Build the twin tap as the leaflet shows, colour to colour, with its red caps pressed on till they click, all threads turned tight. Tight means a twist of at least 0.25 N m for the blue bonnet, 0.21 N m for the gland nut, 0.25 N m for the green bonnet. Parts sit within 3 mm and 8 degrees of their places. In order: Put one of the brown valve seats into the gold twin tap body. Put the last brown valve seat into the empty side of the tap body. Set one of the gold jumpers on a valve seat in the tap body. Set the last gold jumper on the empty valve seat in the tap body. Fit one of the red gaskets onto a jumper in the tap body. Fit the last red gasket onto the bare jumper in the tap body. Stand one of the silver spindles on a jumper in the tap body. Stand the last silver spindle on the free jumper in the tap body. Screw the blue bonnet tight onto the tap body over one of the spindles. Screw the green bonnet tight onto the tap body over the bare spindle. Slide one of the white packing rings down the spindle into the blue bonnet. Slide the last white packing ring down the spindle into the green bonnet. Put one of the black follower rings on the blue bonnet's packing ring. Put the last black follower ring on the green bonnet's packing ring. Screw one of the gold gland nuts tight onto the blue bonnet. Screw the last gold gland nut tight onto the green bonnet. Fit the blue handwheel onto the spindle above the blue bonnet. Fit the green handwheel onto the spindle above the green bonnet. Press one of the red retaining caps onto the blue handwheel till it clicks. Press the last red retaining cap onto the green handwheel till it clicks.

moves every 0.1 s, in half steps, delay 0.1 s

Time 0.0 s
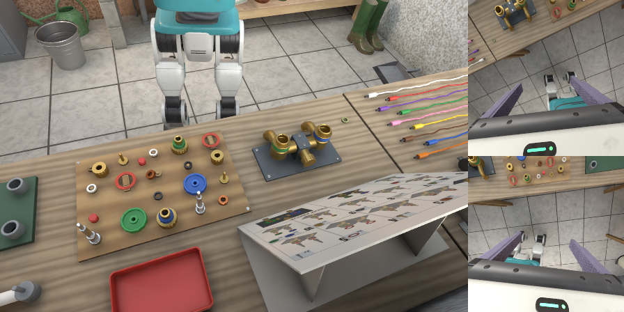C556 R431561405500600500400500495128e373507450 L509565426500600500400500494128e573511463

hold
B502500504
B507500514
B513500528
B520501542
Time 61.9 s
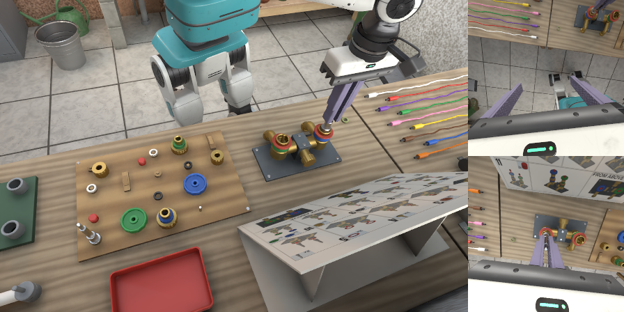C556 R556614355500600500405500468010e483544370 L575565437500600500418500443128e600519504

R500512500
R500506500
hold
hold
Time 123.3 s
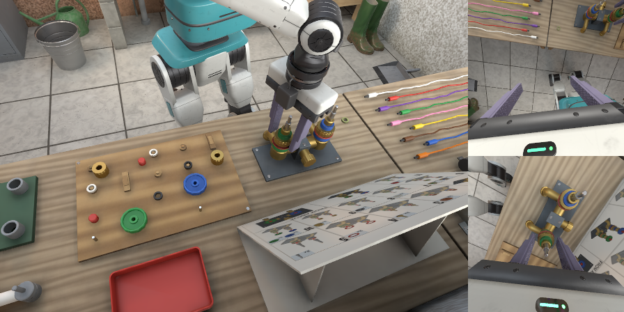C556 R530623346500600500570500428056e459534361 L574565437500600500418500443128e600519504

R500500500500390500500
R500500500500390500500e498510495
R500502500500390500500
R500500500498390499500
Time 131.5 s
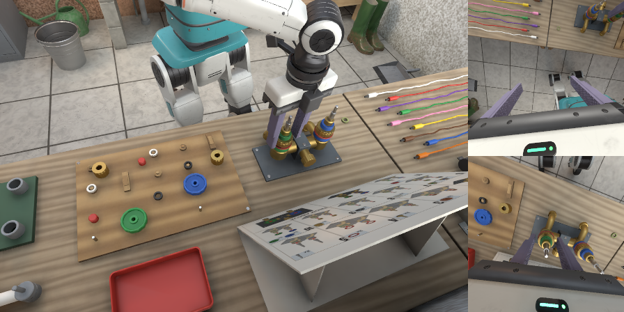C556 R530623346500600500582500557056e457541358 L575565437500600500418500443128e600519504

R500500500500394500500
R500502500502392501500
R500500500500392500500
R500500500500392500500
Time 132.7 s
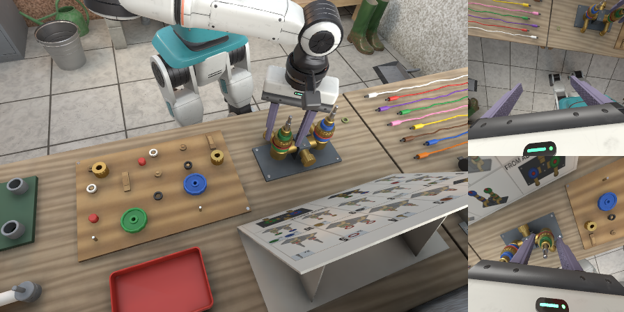C556 R530623346500600500401500512056e455548355 L575565437500600500418500443128e600519504

R500500500500392500500
R500500500500400500500
R500502500500438500500
R500500500500476500500
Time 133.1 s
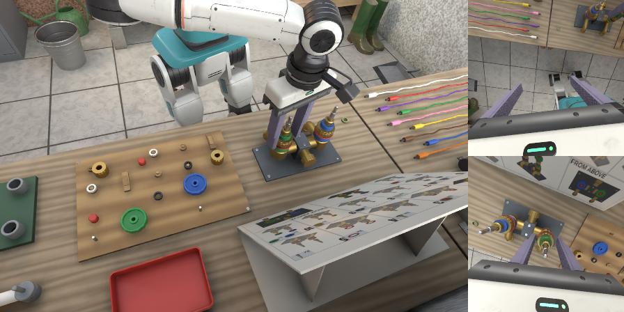C556 R530623346500600500418500442056e455550355 L574565437500600500418500443128e600519504

hold
hold
R500500500500502500460
R500500500500502500460
R500500500500500500460
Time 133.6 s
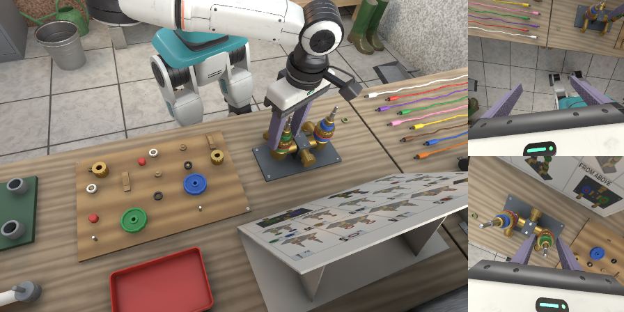C556 R530623346500600500421500438056e455550355 L575565437500600500418500443128e600519504

hold
hold
R498500499500500500460
R498500499500508500490
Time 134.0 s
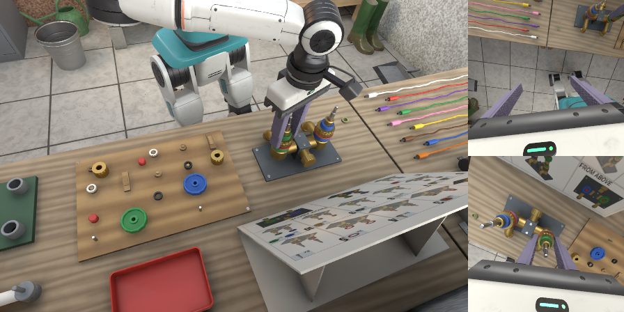C556 R530623346500600500421500438042e455550355 L575565437500600500418500443128e600519504

R498500499500546500490
R498500499500586500490e501486503
R498500499500604500500
R500500500500608500500
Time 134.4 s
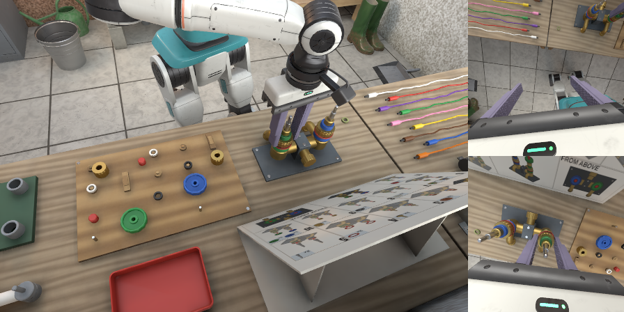C556 R530623346500600500406500467042e455549355 L575565437500600500418500443128e600519504

R500500500500610500500
R500500500500608500500
R500500500500608500500
R500500500500608500500
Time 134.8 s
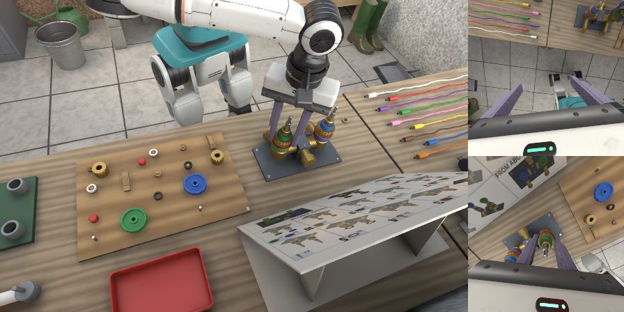C556 R530623346500600500411500545042e455547356 L574565437500600500418500443128e600519504

R500500500500608500500e503486503
R500500500500608500500
R501500498500608500500
R501500498500606500500
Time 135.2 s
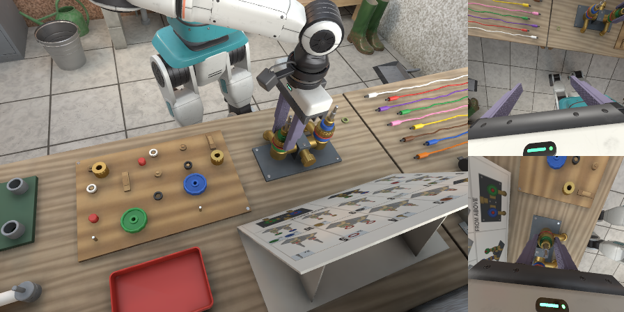C556 R530623346500600500471500596042e456545356 L574565437500600500418500443128e600519504

R501500498500606500500e502484505
R501500498500608500500
R501500498498608499500
R501500498498608499500
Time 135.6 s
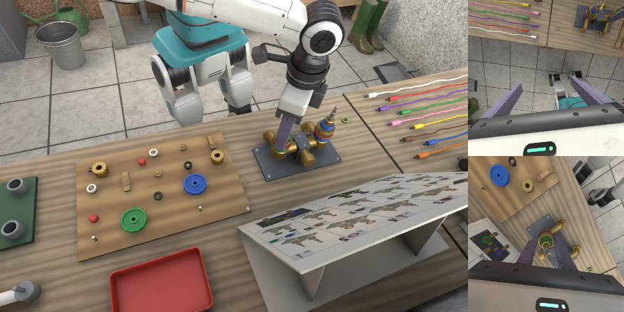C556 R530623347499600500549500587042e457542357 L574565437500600500418500443128e600519504

R501500498498608499500
R501500498500608500500
R499500497500608500500e503482508
R499500497500608500500
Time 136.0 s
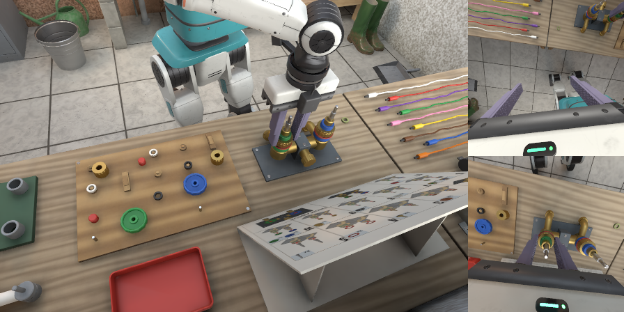C556 R530623347500600500597500525042e457540358 L575565437500600500418500443128e600519504

R501500498498608499500
R500500500500608500500
R500500500500608500500
R500500500500606500500
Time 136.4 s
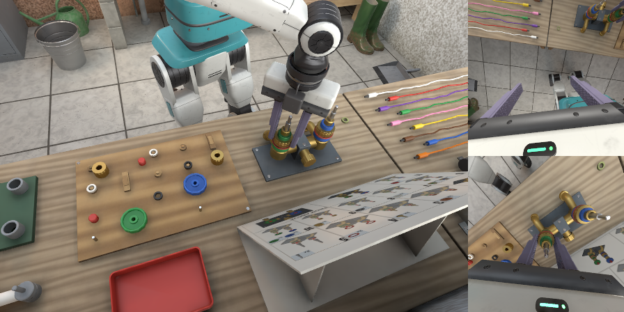C556 R530623346500600500585500447041e458537359 L574565437500600500418500443128e600519504

R500500500500606500500e508476512
R500500500500600500500
R501500498500564500500
hold
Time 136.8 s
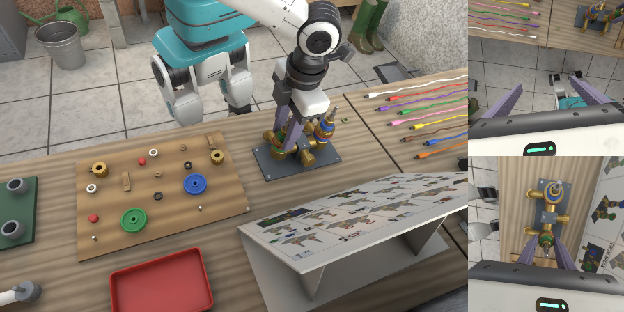C556 R530624346500600500524500403041e460532362 L574565437500600500418500443128e600519504

R501500498499504502500
hold
hold
R501500498500498500515
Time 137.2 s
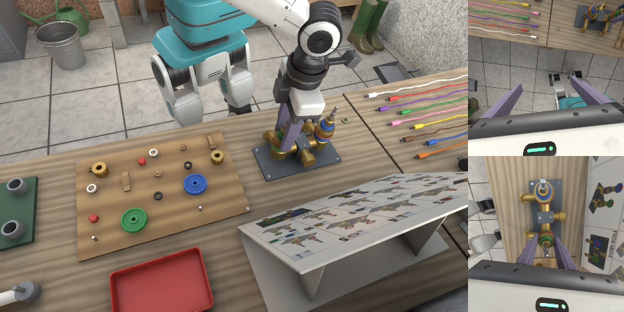C556 R530624346500600500513500401041e460532362 L574565437500600500418500443128e600519504

hold
hold
R500500500500500500500
R499500502500492500500
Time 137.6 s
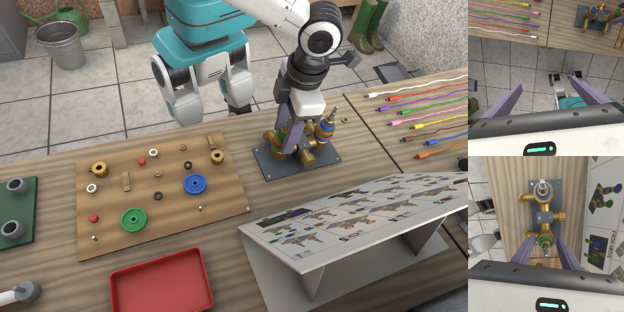C556 R530623346500600500514500401056e460532362 L575565437500600500418500443128e600519504

R499500502500454500500
R500500500500416500500
R500502500500396500500
R500500500500392500500
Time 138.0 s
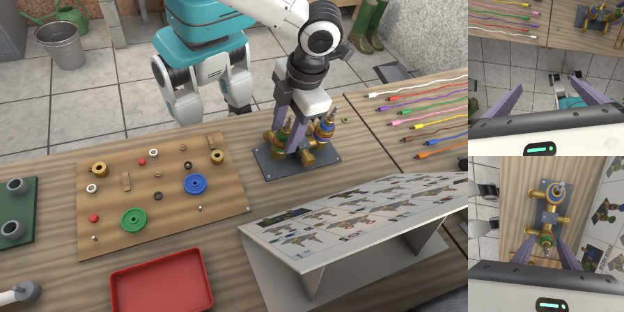C556 R530623346500600500544500410056e459534361 L575565437500600500418500443128e600519504

R500500500500392500500
R500500500500394500500
R500500500500394500500
R500500500500392500500
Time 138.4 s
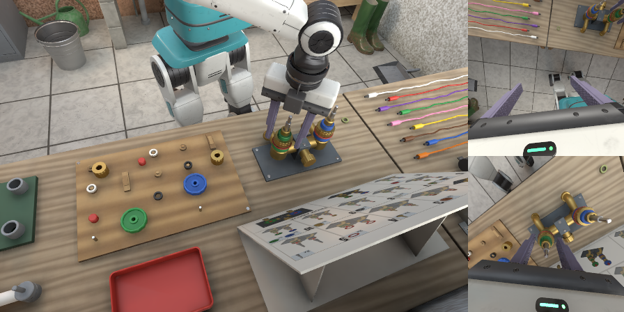C556 R530624346500600500595500470056e458538359 L575565437500600500418500443128e600519504

R500500500500392500500e497510497
R500500500500392500500
R500500500500394500500
R500500500500394500500
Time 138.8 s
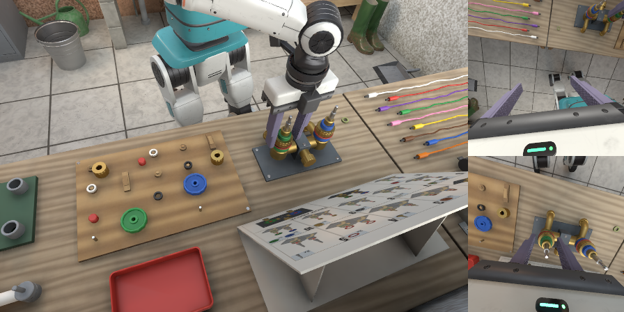C556 R530623346500600500588500548056e457541358 L575565437500600500418500443128e600520504

R500500500500392500500
R500500500500392500500
R500502500500392500500e499508497
R500500500500392500500
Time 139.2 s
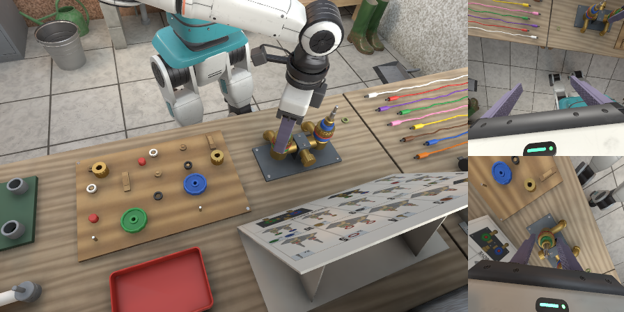C556 R530623346500600500526500597056e456544357 L575565437500600500418500443128e600519504

R500500500500394500500
R500500500500394500500
R500500500500392500500
R500500500500392500500
